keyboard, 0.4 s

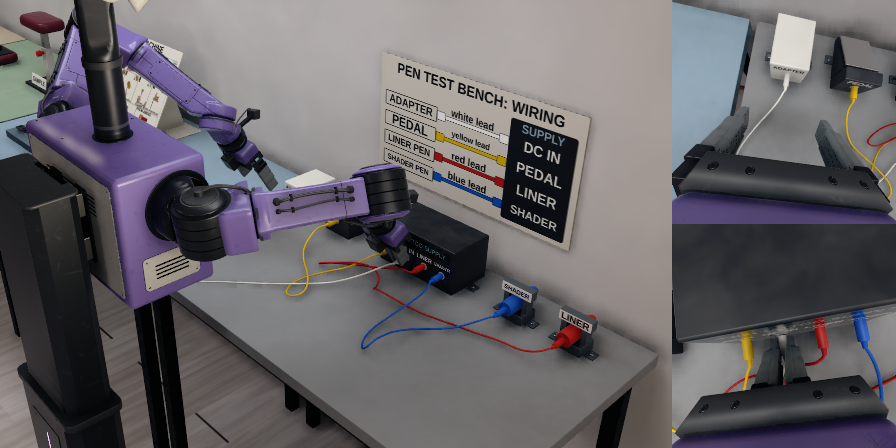R 145 971 1572, 36 87 34, 68 0 -74, 10. L -187 884 1800, 37 86 34, 68 0 -74, 94. Base. Camera 1023, 0 49 87, 100 0 0

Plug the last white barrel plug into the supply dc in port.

R> d2 w2 x10
